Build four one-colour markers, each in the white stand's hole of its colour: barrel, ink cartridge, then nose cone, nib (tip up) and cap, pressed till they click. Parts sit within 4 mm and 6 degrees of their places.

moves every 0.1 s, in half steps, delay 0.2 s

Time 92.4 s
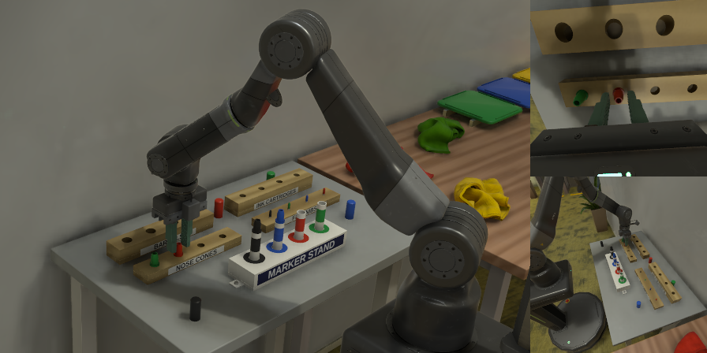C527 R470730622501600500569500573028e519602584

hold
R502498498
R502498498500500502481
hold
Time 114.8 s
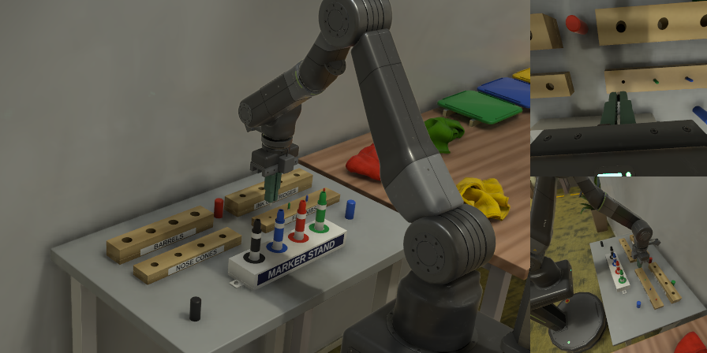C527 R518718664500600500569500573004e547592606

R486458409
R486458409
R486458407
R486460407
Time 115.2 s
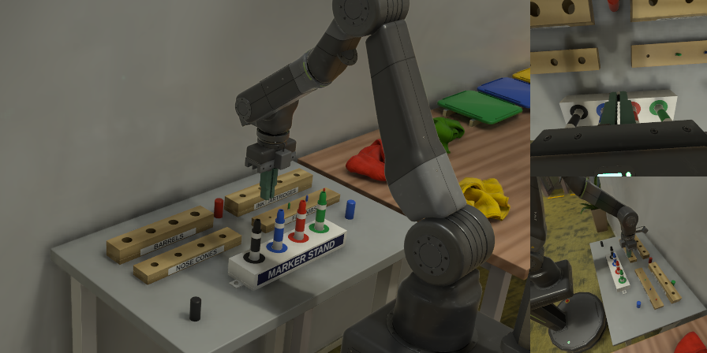C527 R515708645500600501569499573004e551583591

R488462410
R489466418
R489474428
R493486447
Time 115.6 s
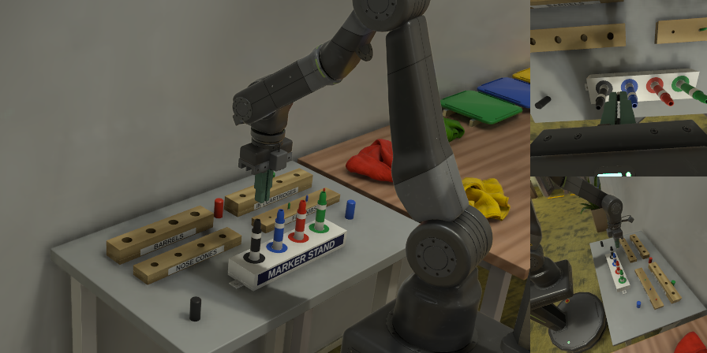C527 R512700627500600501569499573004e556578580

R496498467
R498500486
R501500496
hold
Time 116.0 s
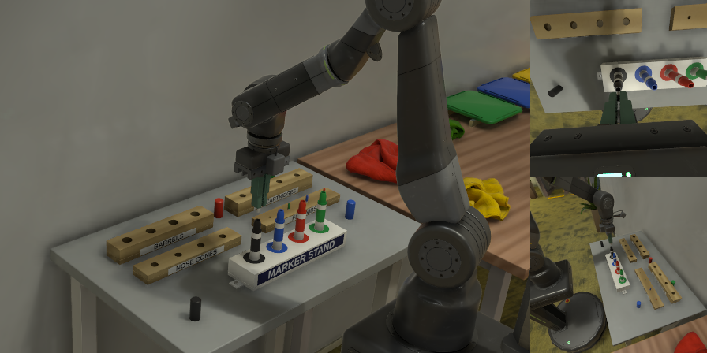C527 R510698617500600500569500573004e559575572

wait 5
R502500500
hold
hold
hold
R502510500
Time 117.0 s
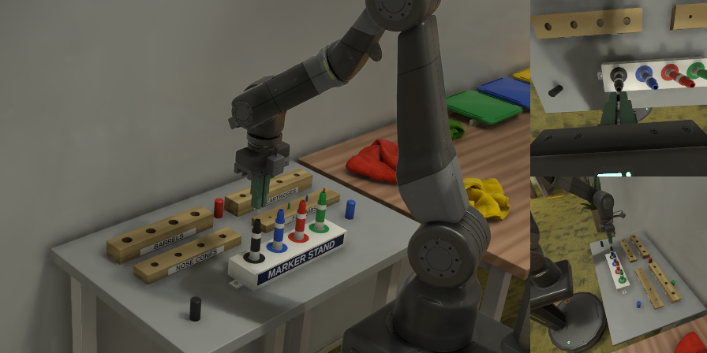C527 R510698617500600500569500573004e559575572

R502520500
R502518498
R502512498
R502512498
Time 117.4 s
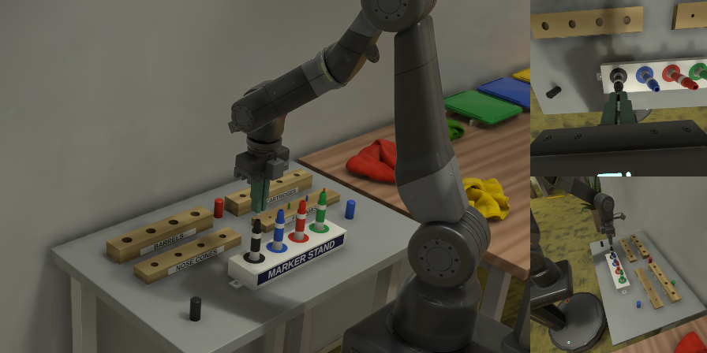C527 R510701617500600500569500573004e558575573

R502514500
R502516500
R502516500
R502512498
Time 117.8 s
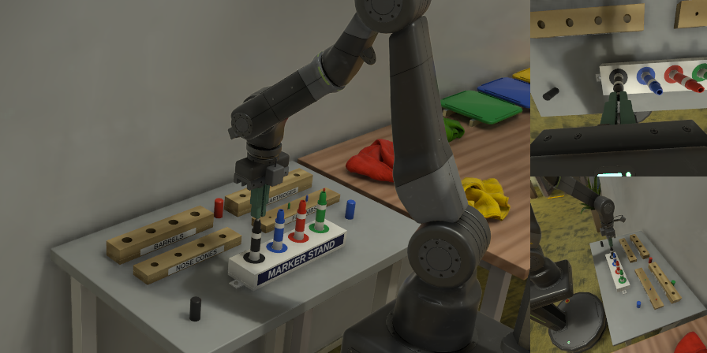C527 R510704617500600500569500573004e555576574

R502512498
R502516498
R502518500
hold
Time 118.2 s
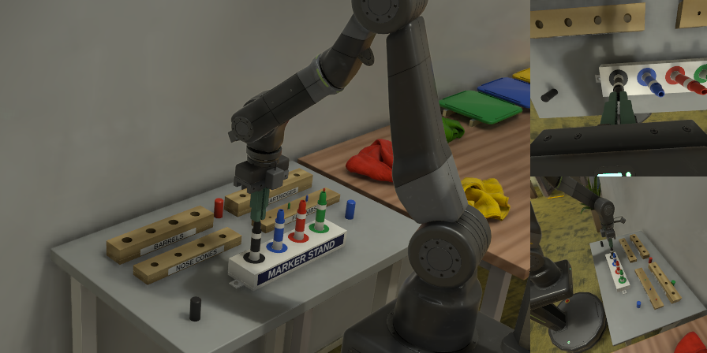C527 R510706617500600501569500573004e554577575

hold
R502510498
R502500498
R502492498
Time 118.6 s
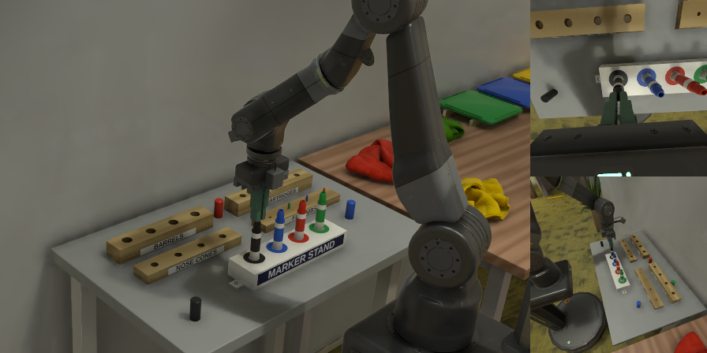C527 R510706617500600501569500573004e554577575

R500484498
R500486498
R502494500
hold
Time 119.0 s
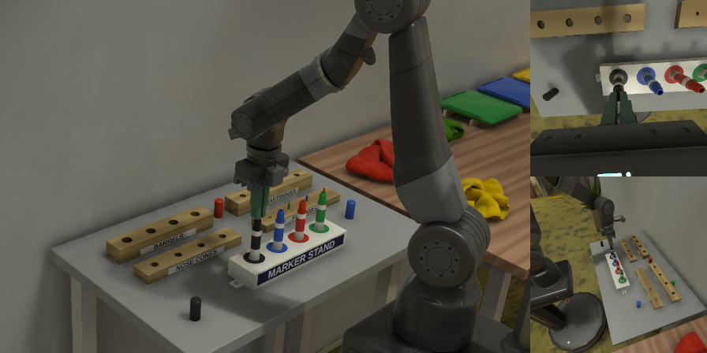C527 R510704617500600500569500573004e555577574

hold
hold
R502506498
R502514498500500500518
